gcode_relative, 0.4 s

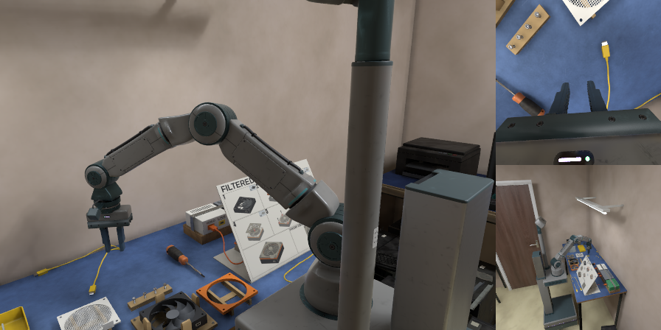R 598 314 117, 0 -1 -100, 59 81 -1, 29. Base. Camera -327 590 612, 73 -62 -28, -66 -75 -3

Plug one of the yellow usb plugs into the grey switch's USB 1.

G91 G1 X-2.5 Y68.3 Z-25.0 A0.5 B0.3 C11.2 S28.6
M100 (base) 0.1 0.0 0.0
